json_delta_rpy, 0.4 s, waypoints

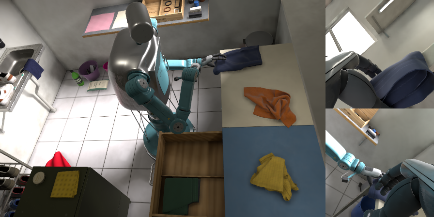R 342 -13 983, 4 19 -98, 18 96 20, 42, tips 15 18 124, 21 75 125, 4 75 125. L 487 234 815, 91 -5 -41, -41 2 -91, 86, tips 15 3 126, 21 -97 126, 4 -100 125. Base. Camera 510 -1029 2121, -25 55 -79, 97 10 -24

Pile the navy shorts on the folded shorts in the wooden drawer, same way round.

{"right": {"position": {"x": -0.4, "y": 1.0, "z": 0.2}, "thumb": {"thumb_x": 0.0, "thumb_y": 0.1, "thumb_z": 0.0}, "middle": {"middle_x": 0.0, "middle_y": 0.5, "middle_z": 0.0}}, "left": {"position": {"x": -12.1, "y": 0.8, "z": 4.0}, "rotation": {"roll": 0.2, "pitch": -0.5, "yaw": 0.0}, "grip": 0.81, "thumb": {"thumb_x": 0.1, "thumb_y": -3.9, "thumb_z": -1.0}, "index": {"index_x": 0.0, "index_y": 5.3, "index_z": -0.9}, "middle": {"middle_x": 0.0, "middle_y": 8.4, "middle_z": 0.0}}, "base": {"forward": 0.5, "left": 0.4, "turn_left": 0.0}}
